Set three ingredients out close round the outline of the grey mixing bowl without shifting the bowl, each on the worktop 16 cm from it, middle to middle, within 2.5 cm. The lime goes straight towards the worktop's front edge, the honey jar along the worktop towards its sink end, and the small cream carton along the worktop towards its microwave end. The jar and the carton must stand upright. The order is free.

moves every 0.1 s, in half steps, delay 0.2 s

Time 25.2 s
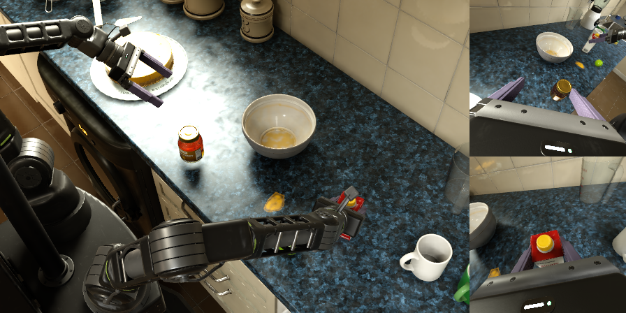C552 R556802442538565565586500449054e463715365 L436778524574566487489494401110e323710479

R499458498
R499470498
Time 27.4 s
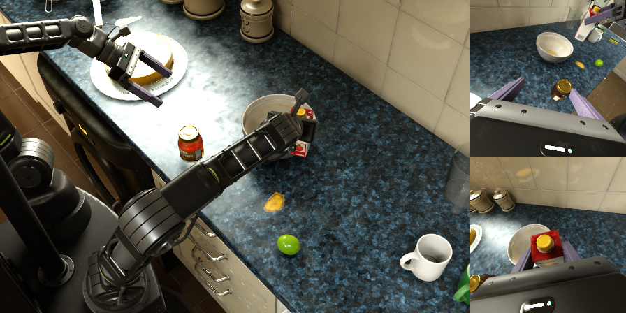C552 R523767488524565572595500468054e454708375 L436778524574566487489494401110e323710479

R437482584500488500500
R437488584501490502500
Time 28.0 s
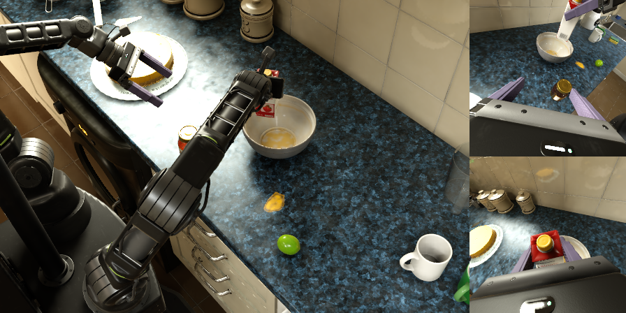C552 R503763517515565574598500480054e461711390 L436778524574566487489494401110e323710479

R444520582500490500500e490510576
R452536577500490500500e489514577
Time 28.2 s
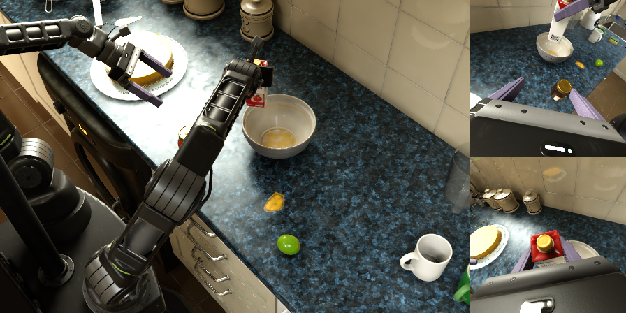C552 R496764527512565575599500484054e461712398 L436778524574566487489494401110e323710479

R461552570502490499500e490520571
R477572551502490499500e502524558
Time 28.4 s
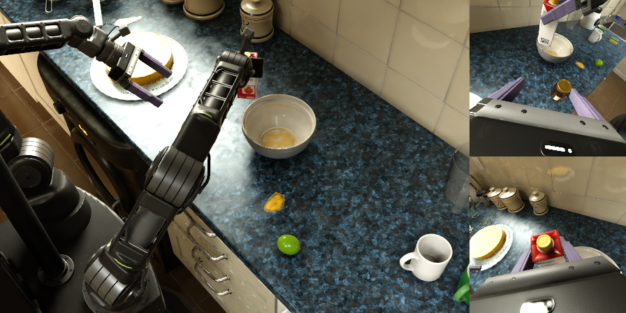C552 R490767537509566575599500488054e459713407 L436778524574566487489494401110e323710479

R491590529502492499500
R500598510503494500500
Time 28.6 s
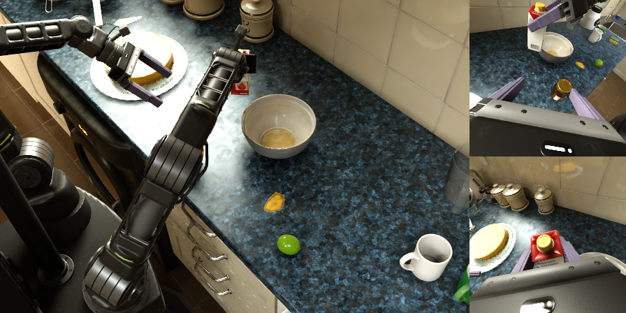C552 R486774544506565575600500492054e459716414 L436778524574566487489494401110e323710479

R503592500501496502500
R502574496500498500500
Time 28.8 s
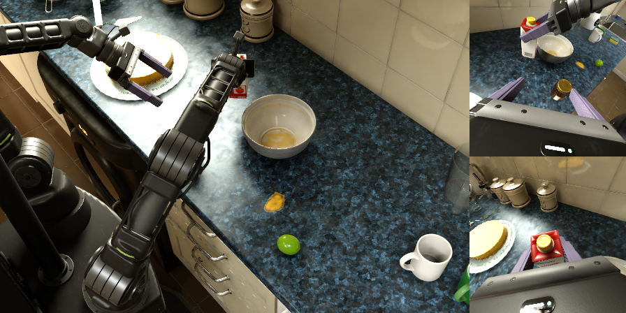C552 R485785547504565576600500495054e462720417 L436778524574566487489494401110e323710479

R501552494
R501534494
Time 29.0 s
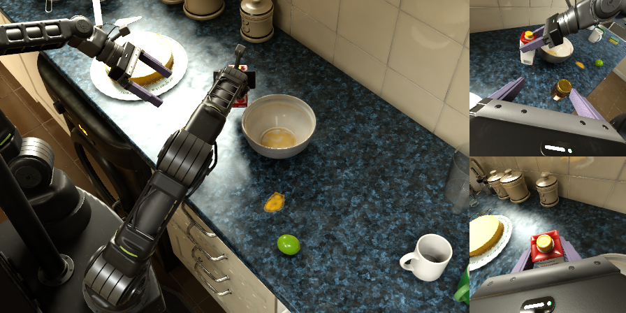C552 R485795548502565576600500497054e465723419 L436778524574566487489494401110e323710479

R502522496
hold
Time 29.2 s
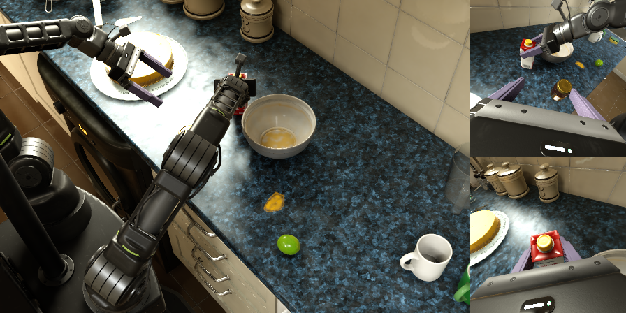C552 R485800548503565576600500497054e466724419 L436778524574566487489494401110e323710479

R499500496
hold
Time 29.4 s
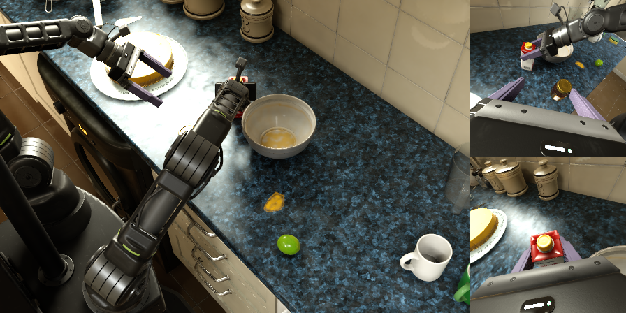C552 R485802548503565576600500497054e466724420 L436778524574566487489494401110e323710479

hold
hold
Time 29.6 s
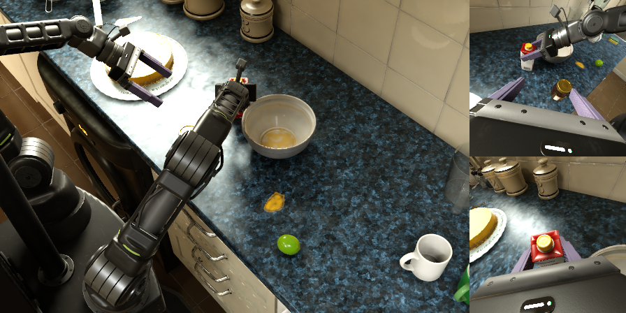C552 R485802547503565576600500497054e466724420 L436778524574566487489494401110e323710479

hold
R501498494
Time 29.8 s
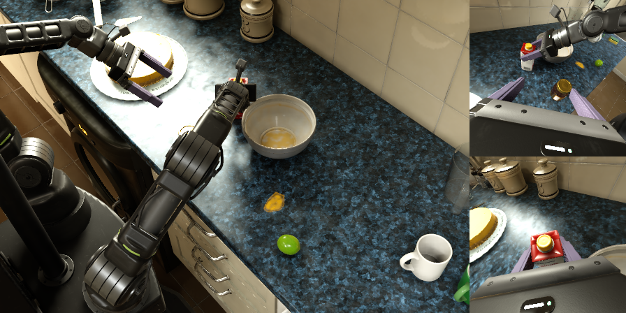C552 R485802547503565576600500497054e466724420 L436778524574566487489494401110e323710479

hold
hold
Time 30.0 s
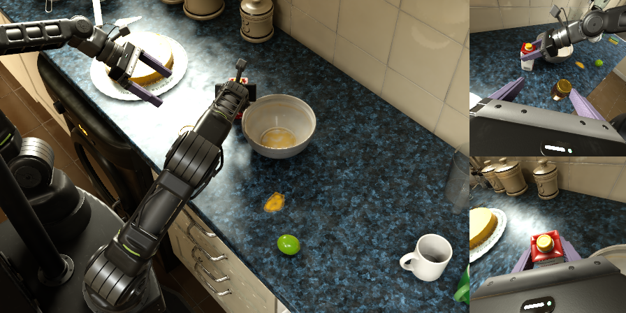C552 R485802547503565576600500497054e466724420 L436778524574566487489494401110e323710479

R500498497
hold
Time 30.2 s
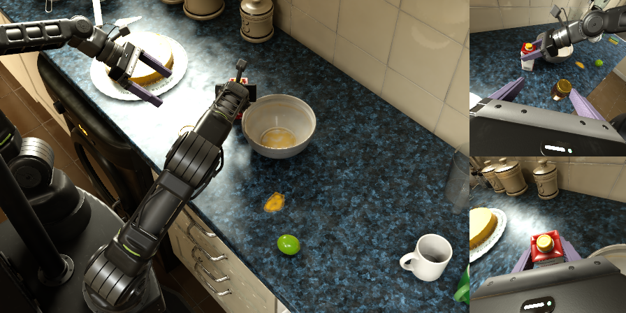C552 R485802547503565576600500497054e466724419 L436778524574566487489494401110e323710479

R500500497500500500516
hold
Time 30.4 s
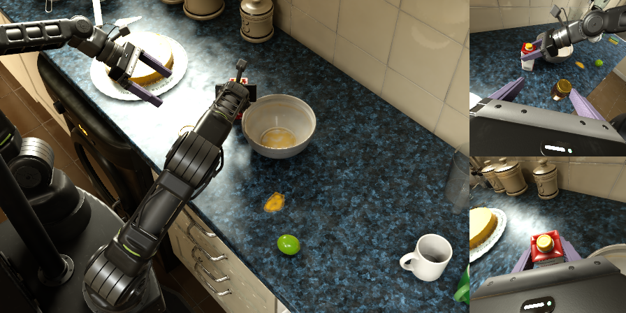C552 R485803547503565576600500497054e466724419 L436778524574566487489494401110e323710479

hold
hold
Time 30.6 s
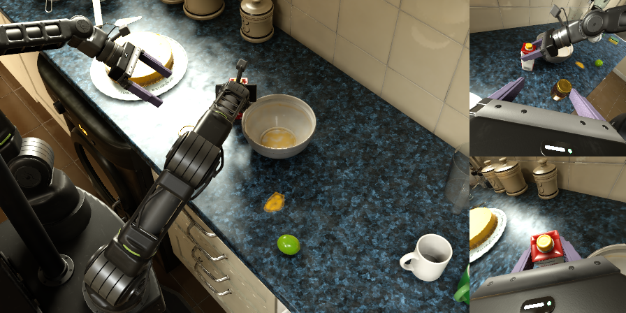C552 R485803547502565576600500497054e466725420 L436778524574566487489494401110e323710479

hold
hold
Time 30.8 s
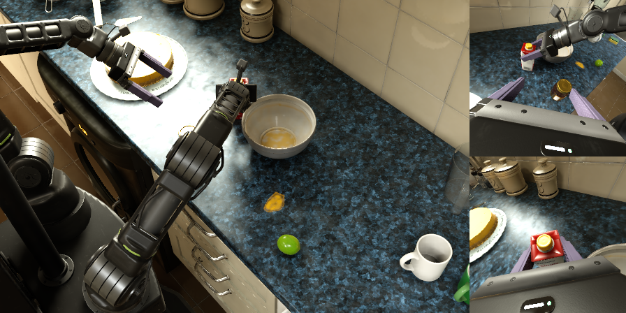C552 R485803547502565576600500497065e466725420 L436778524574566487489494401110e323710479

hold
hold
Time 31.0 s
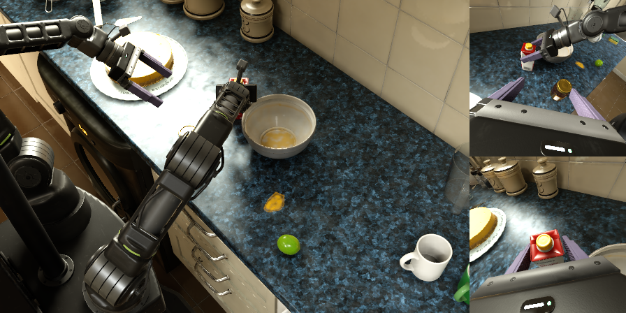C552 R485803547503565576600500497070e466725420 L436778524574566487489494401110e323710479

R499486491
R499474481
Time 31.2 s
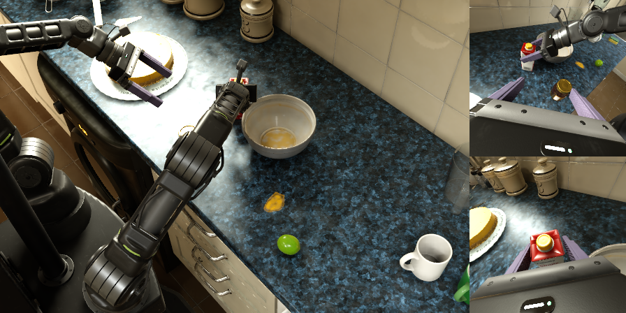C552 R485803547503565576600500497070e466725420 L436778524574566487489494401110e323710479

R497456468
R498440457
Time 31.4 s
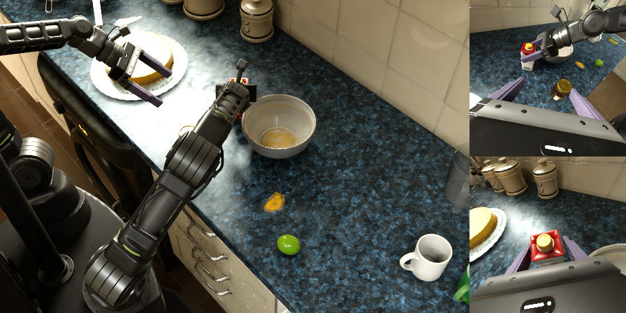C552 R485801546503565576600500497070e466723418 L436778524574566487489494401110e323710479

R496430446
R489428437500498500540
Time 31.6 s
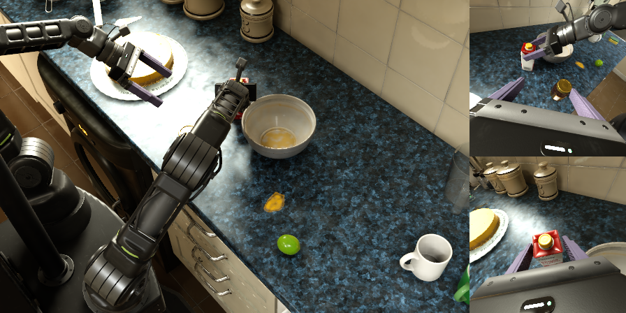C552 R485796542503565576600500496070e464719412 L436778524574566487489494401110e323710479

R473438428498494501500
R458454422497488500500
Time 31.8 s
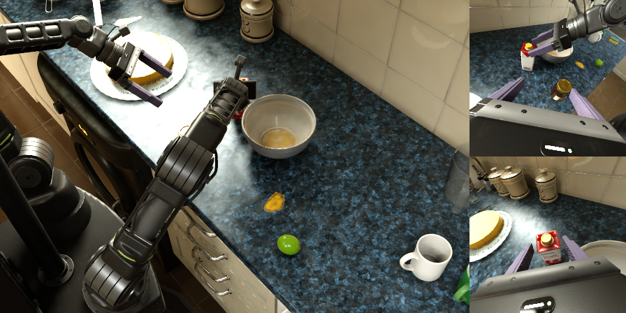C552 R485788536503565576600500497070e462714405 L436778524574566487489494401110e323710479

R448472417497484500500
R439486416498482501500
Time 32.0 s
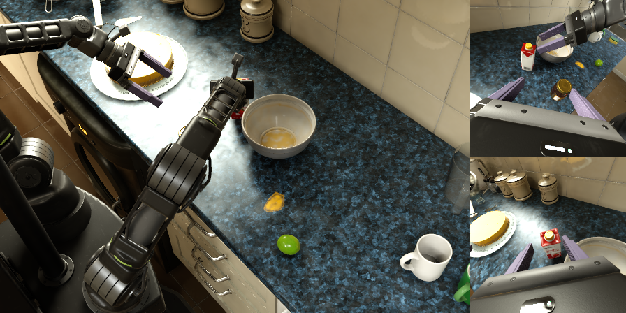C552 R481782528501565576600500499077e459710396 L436778524574566487489494401110e323710480

R434502419498482501500
R431516421497482500500
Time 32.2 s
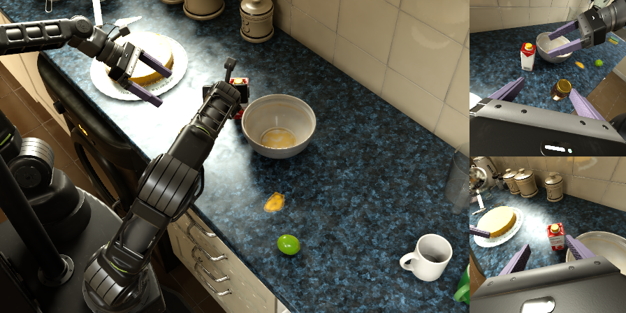C552 R475779519496565576600499505095e456708387 L436778524574566487489494401110e323710480

R432530426496482501500
R437542432497482502500
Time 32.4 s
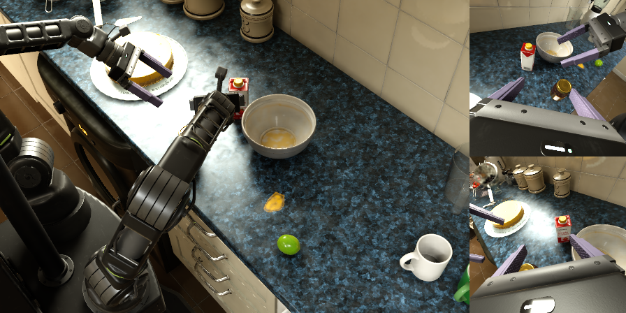C552 R468780510492566575599499512110e452706380 L436778524574566487489494401110e323710480

R447552447498484501500
R459554460498486501500
